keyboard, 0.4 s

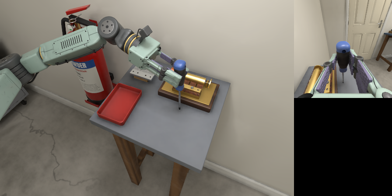R 68 390 393, 78 22 -58, -59 1 -80, 33. Base. Camera 547, -4 78 62, 100 5 0

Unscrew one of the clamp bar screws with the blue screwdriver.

> r1 s1 i14 j19 x5
